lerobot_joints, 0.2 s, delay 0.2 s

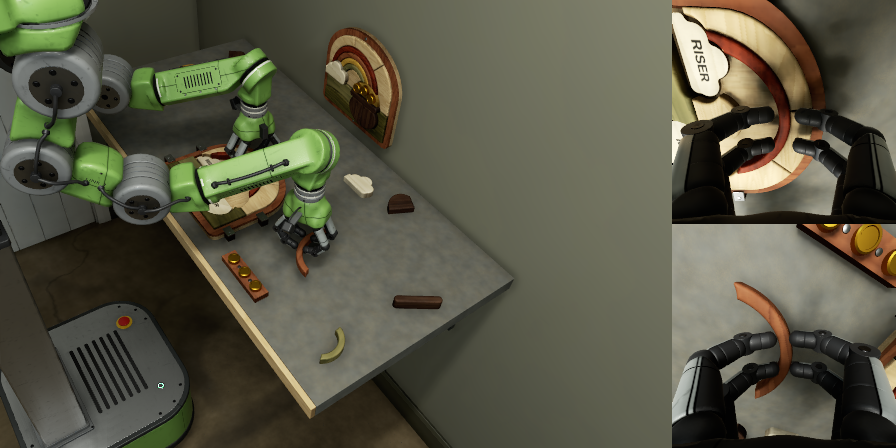R joints 24 -22 67 63 126 139 -16, 431 -354 50, 0 0 -100, -48 88 0, 11, tips 18 -14 130, 18 13 131, -18 14 130, -18 -13 131. L joints -32 10 36 60 130 135 -17, 488 -59 31, 0 0 -100, 100 2 0, 18, tips 18 17 130, 18 -17 131, -18 -17 131, -18 17 131. Torso joints 762. Base. Camera -87 -1004 984, 47 51 -72, 80 -59 10
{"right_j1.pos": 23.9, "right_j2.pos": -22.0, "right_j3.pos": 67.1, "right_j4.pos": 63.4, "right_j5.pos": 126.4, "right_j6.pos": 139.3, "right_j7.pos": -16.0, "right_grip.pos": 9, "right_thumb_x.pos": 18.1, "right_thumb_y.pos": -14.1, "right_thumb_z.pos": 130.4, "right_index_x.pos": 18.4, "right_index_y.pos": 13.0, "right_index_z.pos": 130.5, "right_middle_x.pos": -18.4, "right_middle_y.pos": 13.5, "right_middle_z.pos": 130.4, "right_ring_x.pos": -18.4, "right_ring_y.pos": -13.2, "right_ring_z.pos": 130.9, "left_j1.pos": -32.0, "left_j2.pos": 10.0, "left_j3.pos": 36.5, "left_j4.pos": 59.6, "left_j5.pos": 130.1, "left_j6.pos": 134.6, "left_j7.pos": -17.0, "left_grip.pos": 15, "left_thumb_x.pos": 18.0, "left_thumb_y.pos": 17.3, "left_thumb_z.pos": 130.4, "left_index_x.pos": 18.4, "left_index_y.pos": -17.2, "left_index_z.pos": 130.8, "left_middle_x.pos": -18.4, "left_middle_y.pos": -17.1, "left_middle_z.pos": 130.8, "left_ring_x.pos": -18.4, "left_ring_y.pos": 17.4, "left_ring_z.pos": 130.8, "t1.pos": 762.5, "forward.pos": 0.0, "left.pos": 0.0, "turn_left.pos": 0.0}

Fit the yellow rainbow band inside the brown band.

{"right_j1.pos": 7.2, "right_j2.pos": -17.9, "right_j3.pos": 56.1, "right_j4.pos": 74.5, "right_j5.pos": 120.1, "right_j6.pos": 148.0, "right_j7.pos": 39.5, "right_grip.pos": 0, "right_thumb_x.pos": 18.2, "right_thumb_y.pos": -7.9, "right_thumb_z.pos": 126.9, "right_index_x.pos": 18.4, "right_index_y.pos": 3.3, "right_index_z.pos": 125.0, "right_middle_x.pos": -18.4, "right_middle_y.pos": 3.5, "right_middle_z.pos": 124.9, "right_ring_x.pos": -18.4, "right_ring_y.pos": -4.0, "right_ring_z.pos": 125.5, "left_j1.pos": -24.5, "left_j2.pos": 3.9, "left_j3.pos": 41.2, "left_j4.pos": 63.6, "left_j5.pos": 126.7, "left_j6.pos": 139.4, "left_j7.pos": -18.7, "left_grip.pos": 17, "left_thumb_x.pos": 18.0, "left_thumb_y.pos": 18.8, "left_thumb_z.pos": 130.7, "left_index_x.pos": 18.4, "left_index_y.pos": -19.1, "left_index_z.pos": 130.8, "left_middle_x.pos": -18.4, "left_middle_y.pos": -18.9, "left_middle_z.pos": 130.8, "left_ring_x.pos": -18.4, "left_ring_y.pos": 19.3, "left_ring_z.pos": 130.8, "t1.pos": 762.5, "forward.pos": -0.1, "left.pos": 0.0, "turn_left.pos": 0.0}
